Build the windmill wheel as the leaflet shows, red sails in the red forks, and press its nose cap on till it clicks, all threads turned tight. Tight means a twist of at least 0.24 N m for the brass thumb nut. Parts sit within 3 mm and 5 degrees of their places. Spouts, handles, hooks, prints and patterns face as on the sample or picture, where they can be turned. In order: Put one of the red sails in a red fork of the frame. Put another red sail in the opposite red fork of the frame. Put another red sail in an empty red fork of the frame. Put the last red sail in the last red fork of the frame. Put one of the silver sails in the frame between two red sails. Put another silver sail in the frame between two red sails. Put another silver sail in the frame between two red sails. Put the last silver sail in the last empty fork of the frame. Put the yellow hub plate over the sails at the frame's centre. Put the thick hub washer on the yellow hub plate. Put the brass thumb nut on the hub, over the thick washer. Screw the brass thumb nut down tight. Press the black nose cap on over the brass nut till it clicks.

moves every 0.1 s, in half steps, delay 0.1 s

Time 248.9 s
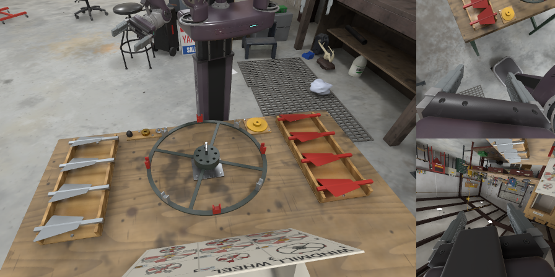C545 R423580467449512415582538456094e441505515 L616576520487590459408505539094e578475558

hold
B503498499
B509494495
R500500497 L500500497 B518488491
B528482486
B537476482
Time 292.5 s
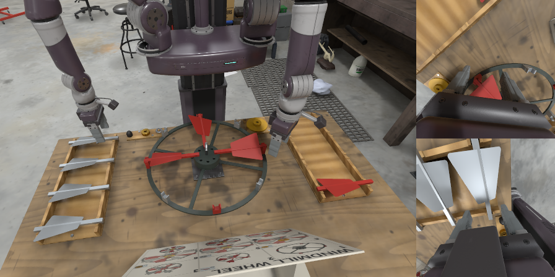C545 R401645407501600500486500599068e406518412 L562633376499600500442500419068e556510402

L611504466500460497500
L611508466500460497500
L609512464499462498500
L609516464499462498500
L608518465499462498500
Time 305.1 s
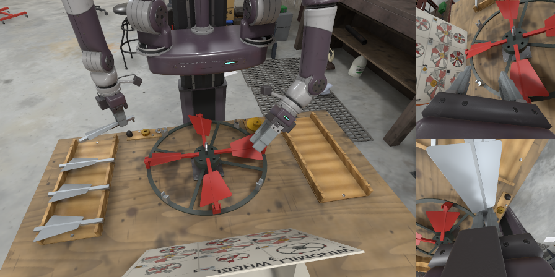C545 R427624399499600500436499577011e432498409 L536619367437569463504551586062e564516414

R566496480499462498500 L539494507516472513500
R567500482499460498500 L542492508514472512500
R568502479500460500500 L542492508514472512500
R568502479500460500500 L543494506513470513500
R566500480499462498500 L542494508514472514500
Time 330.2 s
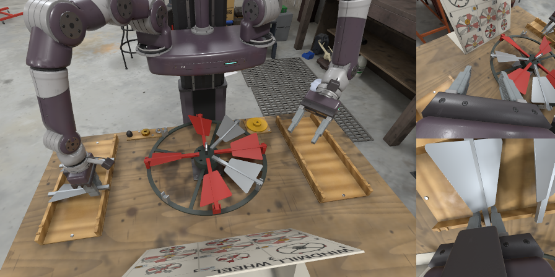C545 R409655352500600500485500599026e422535380 L571614371448562441425500566062e585514423

R501498502500500500474
R500498503
hold
hold
hold
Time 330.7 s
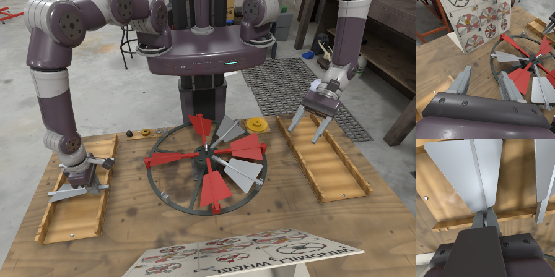C545 R409655352500600500485500599011e422535380 L571614371448561441425500566062e585514423

R501492502
R501480502
R501454502
R504432502
R521422507500496500500
R542424510500488500500
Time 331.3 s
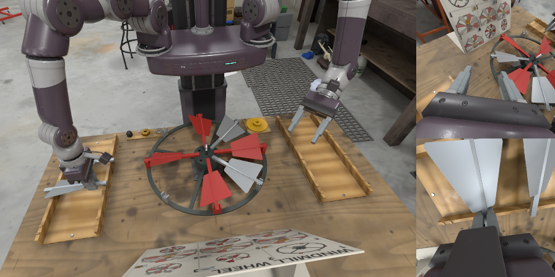C545 R410647352500600500485500599011e423528382 L570614371448562441425500566062e585514423

R568436515502480499500
R588448517502476499500
R599462518502472499500
R603474520500470500500
R604484522500470500500
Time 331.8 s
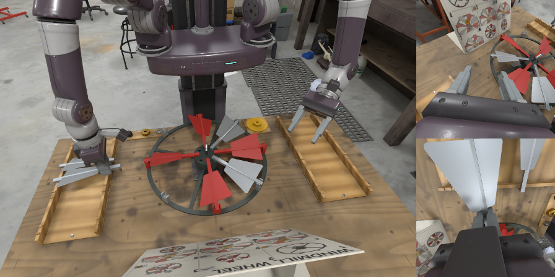C545 R427632355500600500468500595011e436512385 L571614371448562441425500566062e585514423

R606492523502470499500
R608498524502470499500
R610500522500470497500
R609500521499468498500
R607498522499468498500
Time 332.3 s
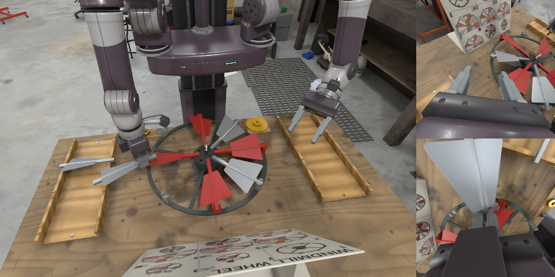C545 R455630360499600500444499583011e455508386 L571614371448562441425500566062e585514423

R607500522500470497500
R604500522502470499500
R592506519500474500500
R577512516499478498500
R551520513500486497500
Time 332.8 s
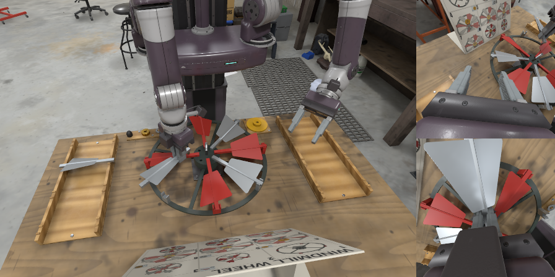C545 R479631365499600500426499567011e474508389 L571614371448561441425500566062e585514423

R529526508500490497500
R512532503
R503532500
R498522501
R498510501
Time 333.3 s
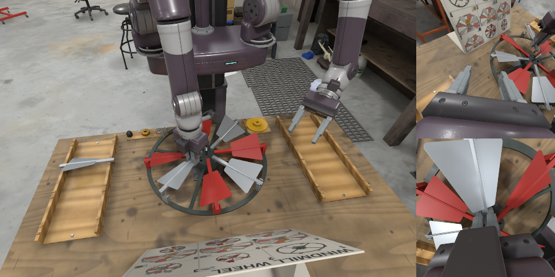C545 R489638367500600500419500559011e480515388 L571614371448561441425500566062e585514423

hold
R497500502
hold
hold
R498498501
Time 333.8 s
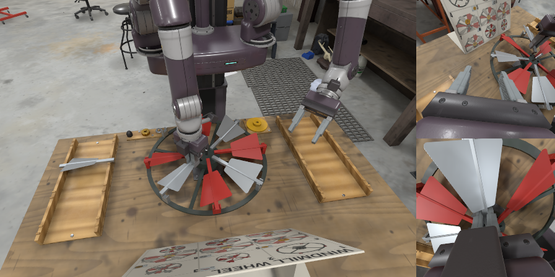C545 R489640367500600500419500559011e480516387 L571614371448561441425500566062e585514423

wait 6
R497500502
R497502502
R498506504
R501508504
R500512503498500501500
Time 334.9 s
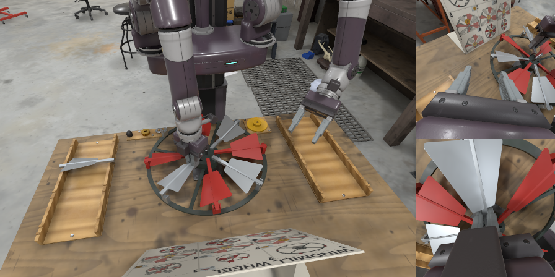C545 R489641367500600500420500559011e480517387 L571614371448561441425500566062e585514423

R498514501
R498516504
R497516502
R498514501
R498510501
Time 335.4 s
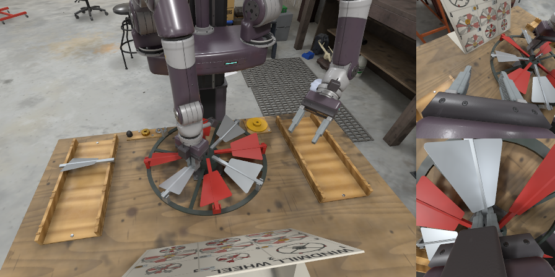C545 R489645367500600500419500559011e481520385 L571614371448561441425500566062e585514423

hold
hold
hold
R498500501502500499517
hold
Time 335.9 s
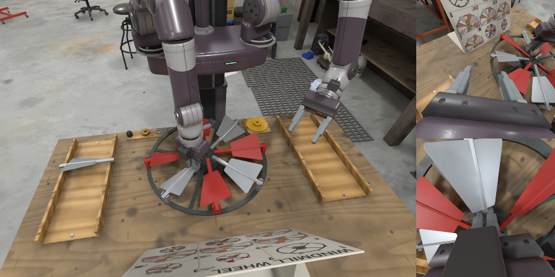C545 R489646367500600500419500559011e481521385 L571614371448561441425500566062e585514423

hold
hold
R497494502
R497490502
R498474501
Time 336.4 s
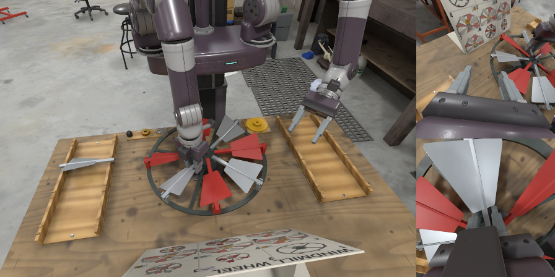C545 R489646367500600500419500559028e481521385 L571614371448561441425500566062e585514423

R498454501
R485442504500504500540
R462446510500510500500
R433462512500516500500
R407482515500524500500
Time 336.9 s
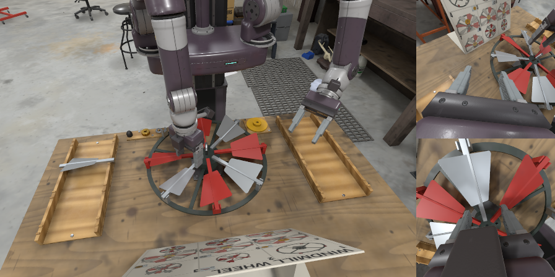C545 R484634368500600500422500563068e477512389 L571614371448561441425500566062e585514423

R391496518501528502500
R384500518501530502500
R385502520501530502500e418494486 Le498500501
R385500520500532500500
R385500520498530501500
